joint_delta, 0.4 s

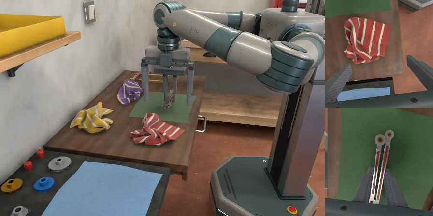R joints 96 3 -99 91 -84 81 9, 552 105 846, 0 0 -100, 98 -21 0, 24. L joints 99 60 -82 103 97 -104 -59, 573 393 976, 1 0 -100, -98 21 -1, 128. Torso joints 594. Base. Camera 594 1177 1333, -1 -89 -45, -100 1 1

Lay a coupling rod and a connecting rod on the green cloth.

R482493488495482486504489
